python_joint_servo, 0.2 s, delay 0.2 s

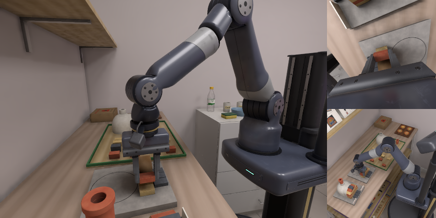R joints -12 41 81 0 57 -75, 535 101 75, 0 -1 -100, 100 -5 0, 39. Torso joints 516. Base. Camera 592 465 335, -27 -94 -22, -96 28 -1
arm.servo_j([-0.212, 0.721, 1.419, -0.009, 1.000, -1.305])
arm.gripper.move(0.039)
torso.move(0.516)
base.move(0.000, 0.000, 0.000)

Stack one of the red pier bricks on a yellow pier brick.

arm.servo_j([-0.209, 0.744, 1.424, -0.009, 0.973, -1.317])
arm.gripper.move(0.033)
